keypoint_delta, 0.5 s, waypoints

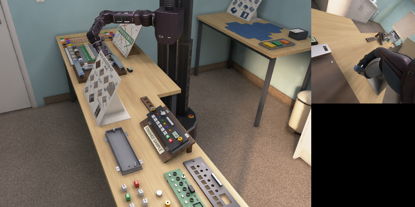R -347 816 1748, 1 100 -2, 72 -2 -69, 2, tips 12 31 104, 21 45 106, 4 47 105, -8 33 49, -17 32 45. Base. Camera 1707, 0 55 83, 100 0 0

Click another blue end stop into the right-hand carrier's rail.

R468500524504499496498499503t503522490i496488495m500491495r500500499l501500500 B500500500
